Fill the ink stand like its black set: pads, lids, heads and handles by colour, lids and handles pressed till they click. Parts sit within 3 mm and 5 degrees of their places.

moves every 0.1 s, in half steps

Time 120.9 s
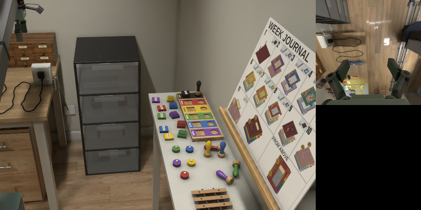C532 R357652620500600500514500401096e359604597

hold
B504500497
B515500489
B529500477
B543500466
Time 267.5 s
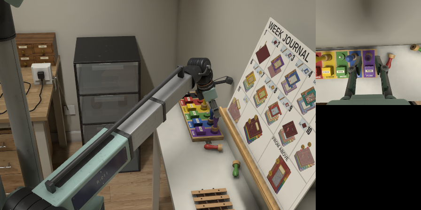C532 R565705562536593505513501401035e530656539

R504494502493498546500
R504502502494500538500
R504512500496500526500
R502518500
R500520500
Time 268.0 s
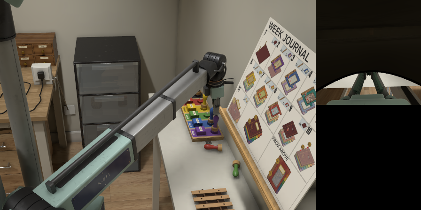C532 R566705562515599502513500401000e543653541

R500518500
R500516500
R500514500
hold
hold
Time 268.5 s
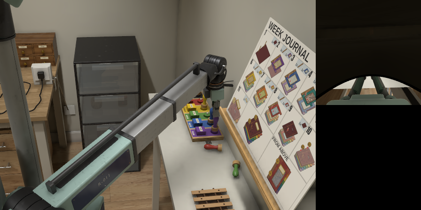C532 R566708562514599502513500401000e543655541

R502510500
R502514500
R502518500
R502522500
R502524502
R502524502
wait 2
R502516500
R502510500
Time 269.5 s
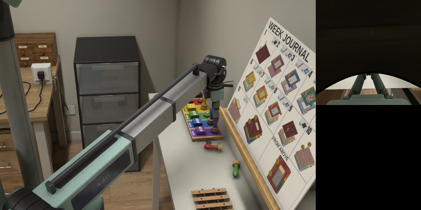C532 R566708562514599503513501401000e543656541

R502508500
R502504500
hold
hold
R500488500
R500474498500500500523
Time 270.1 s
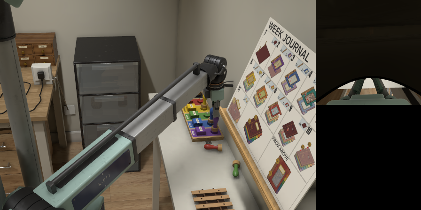C532 R566708562513599502513500401000e543655541

R494470488502504500500
R488476474506510500500
R479496452514526500500
R475510434524540502500
R473520420532554504500
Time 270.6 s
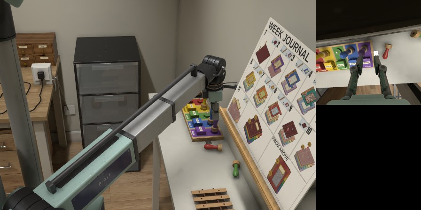C532 R563705555514599508499508400029e540652533

R475524416538562506500
R481524418540566510500
R487524422542568514500
R493522424542568516500
R499522428542566520500
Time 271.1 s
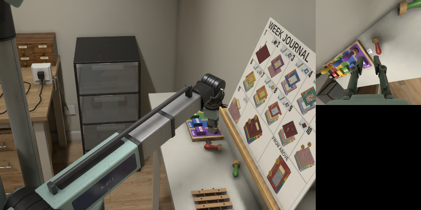C532 R560709541515595526460530413029e535659508

R505520430542566522500
R509520432542564526500
R515520432542564528500
R519520432542562530500
R523518434544562531500
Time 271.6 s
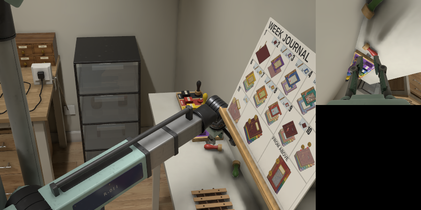C532 R562714526515587548421539454029e534666485

R527518432544560535500
R531518432542558538500
R535518428542556542500
R539520426542554544500
R545522421542552544500
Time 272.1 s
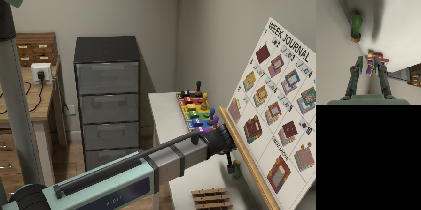C532 R568717514516575564403525494029e538675464

R549524419538546542500
R551524421534538538500
R543524436522526526500
R531522452
R520520472504506506500
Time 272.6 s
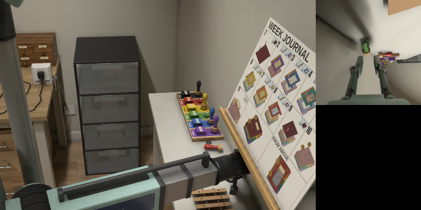C532 R577722500516564575402501521029e545684448

R510518486
hold
hold
hold
hold
R500512500
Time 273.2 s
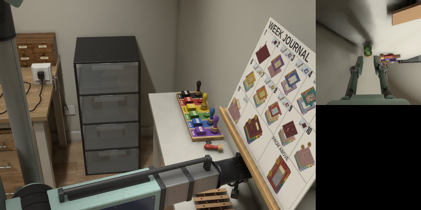C532 R578724498516564575402500521029e546686446

R502524498500502500500
R502534498
R502538498
R500534498
R500528498
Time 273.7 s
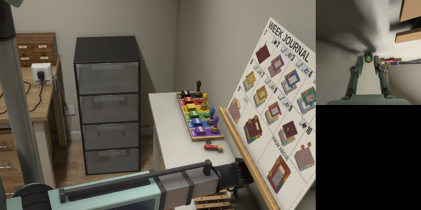C532 R578730498517564575402500522029e546691446

R500518500
R500510500500500500484
R500506500
hold
hold
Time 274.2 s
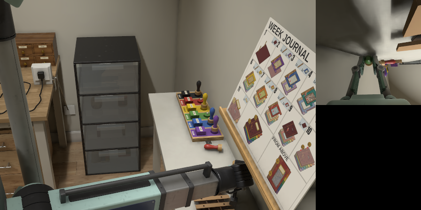C532 R578732498517564575402500522021e546693446

hold
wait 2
R496482504496498494500
R490460510492494488500
R476436530486488476500
R459422552480482466500
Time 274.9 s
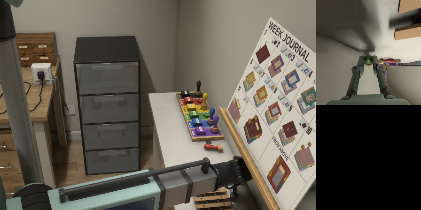C532 R577727499518566573402506520021e544688448

R443422577473474454500
R431428593467468446500
R427438603461464442500
R429448607459462440500
R435454607455460443500
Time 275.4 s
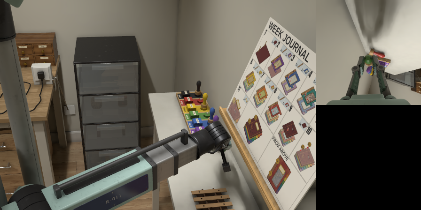C532 R565714516528573562409540494021e528674467

R441460607455460443500
R447464605453458445500
R451466607451458447500
R459468606447456449500
R465470608445456451500
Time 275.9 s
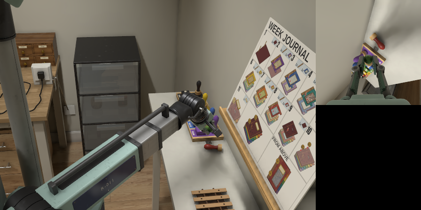C532 R554707537541578547435562455021e514665491

R475470612443456453500
R483472614443458455500
R493474618442458457500
R501476622440458459500
R511478628438456461500
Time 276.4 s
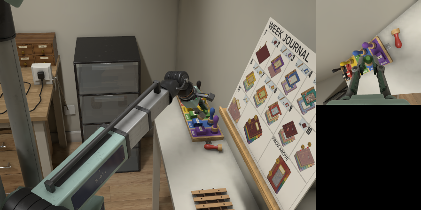C532 R551702557553579532469553421021e507660521

R522482634438458465500
R532490638438460467500
R538502636442462471500
R537520618448468477500
R533538594458476482500
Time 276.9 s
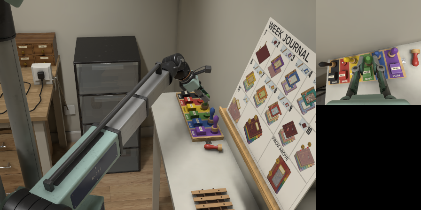C532 R557700585565575515505516401021e509661554

R525546562470482486500
R514548534480488490500
R506540514
R502526504
R500516502
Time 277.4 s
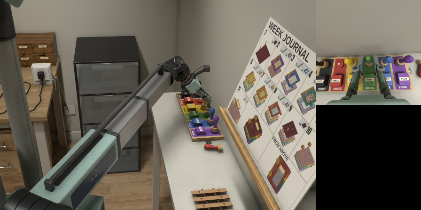C532 R560708593569572510514501401021e510669564

hold
hold
hold
hold
R502506500500500502500
R502512500
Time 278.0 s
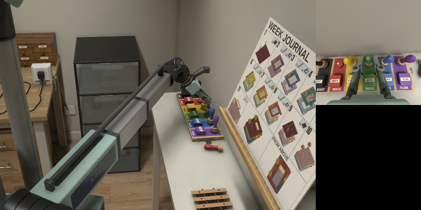C532 R560710593568572510514501401021e510670565

R502518500
R500520500
R500520500
R500518500
hold
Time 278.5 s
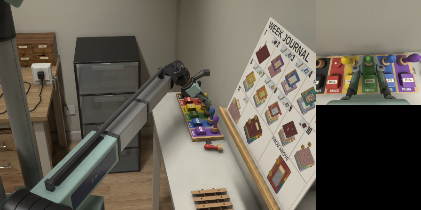C532 R560713593568573510514501401021e511673565

R500508500
hold
hold
R500502500500500502514
hold
hold
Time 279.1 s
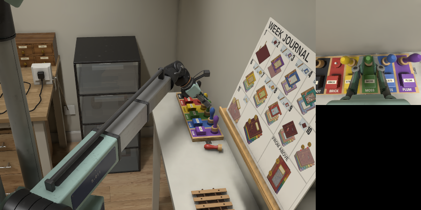C532 R560714593568573510514501401025e511673564

hold
hold
hold
R500494500500500506500
R502482500496500520500
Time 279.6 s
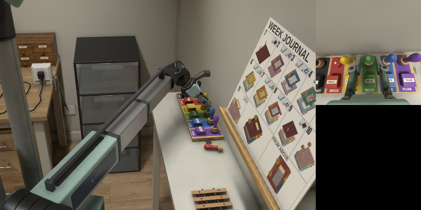C532 R560714593567574510514501401036e511673565

R504470500494500532500
R504460502494500540500
R504458502495500544500
R504460500495500546500
R504466500493500546500
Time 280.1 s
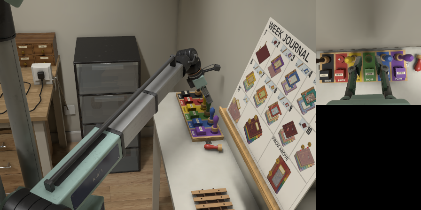C532 R561706593545589507513501401035e522660567

R504476500493500546500
R504486500493498546464
R504496502493498546500
R504504502494500538500
R504510500496500526500
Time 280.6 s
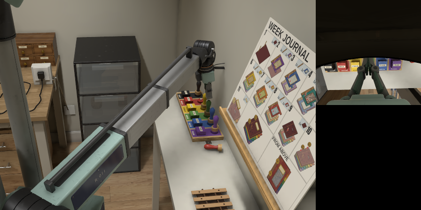C532 R562705593517598502514500401000e538652570

R500516500
R500520500
R500520500
R502518500
R500514500
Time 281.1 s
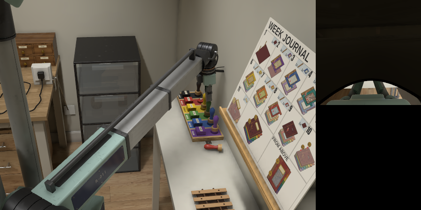C532 R562708593513599502514500401000e541654571

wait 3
R502510500
R502514500
R502518500
R502522500
R502524500
R502524502
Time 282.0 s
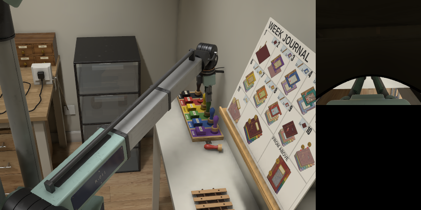C532 R562708593514599502514500401000e541655571

hold
hold
R502516502
R502510500
R502508500
R502504500
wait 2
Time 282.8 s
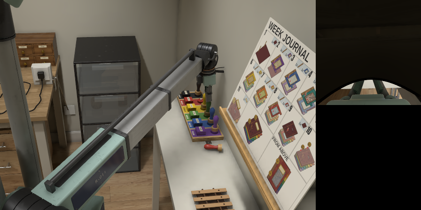C532 R562708593513599502514500401000e541655571

R500488500
R500472500500498498528
R500456496498490496500
R500450488494476492500
R500454470490458488500
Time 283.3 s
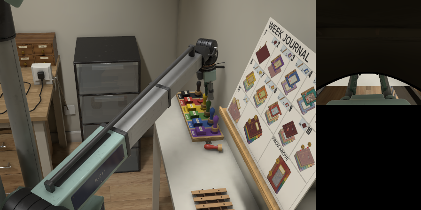C532 R562703592515599502518499402031e540650570

R497462452484444484500
R495476438480432482500
R493490432476426480500
R495502432474422480500
R495506432472420480500
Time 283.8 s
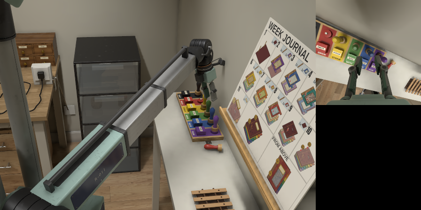C532 R561699580528596498561481423034e533648562

R495510436470420482500
R493512440466422482500
R493514442464424482500
R493516444462424482500
R495516446460426482500
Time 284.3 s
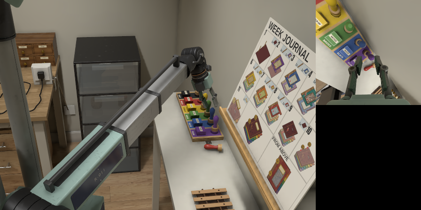C532 R560701569541591495586460469034e525652551

R495518446458426484500
R493518448456426485500
R493520448452428485500
R493520448450430485500
R493522448448432487500
